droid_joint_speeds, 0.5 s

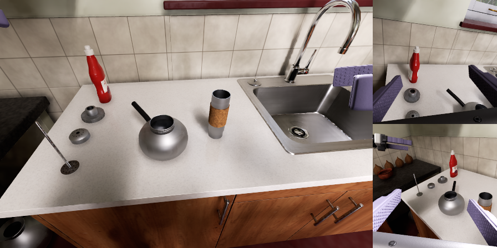R joints 30 58 51 144 -58 91 38, 277 -212 336, 62 72 -32, 66 -70 -29, 128. L joints 8 107 18 122 -82 35 43, 519 274 345, 85 -40 -34, -28 -90 35, 128. Torso joints 350. Base. Camera 153 -15 417, 74 -14 -66, -18 -98 0

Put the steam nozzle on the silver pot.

[0.00, 0.01, -0.01, 0.00, 0.00, -0.01, 0.00, 0.00, -0.34, 0.39, 0.10, -0.16, 0.11, -0.39, 0.01, 0.00, -0.002, 0.000, 0.000, 0.000]
